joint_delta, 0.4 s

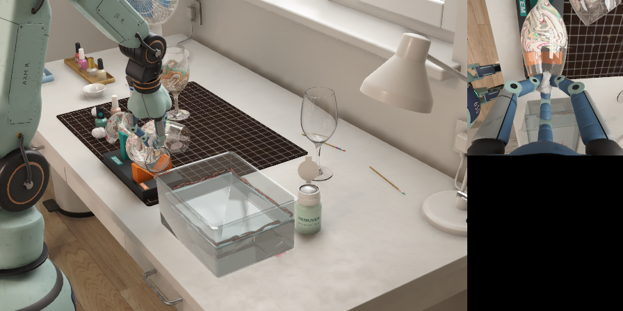R joints -21 -1 127 7 34 45, 330 169 136, 10 19 -98, 87 -50 0, 6, tips 0 -10 148, 8 8 148, -10 6 147. Torso joints 159. Base. Camera -274 -1229 878, 45 77 -46, 86 -52 -3

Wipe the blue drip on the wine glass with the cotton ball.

R500498499500503500494t500507497i494493496m505496497 B500500500
